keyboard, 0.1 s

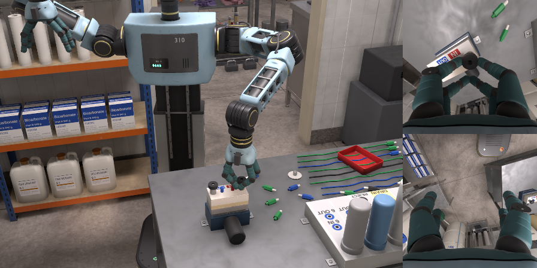R -458 418 1253, 0 100 0, 100 0 -3, 112, tips 19 -66 131, 19 66 131, -19 66 131, -19 -66 131. L 96 762 1031, 0 100 0, 95 0 -31, 21, tips 18 18 131, 19 -19 131, -19 -6 127, -19 6 127. Base. Camera 908, -1 50 87, 100 2 0

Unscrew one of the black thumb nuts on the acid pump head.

L> d4 q13 x15
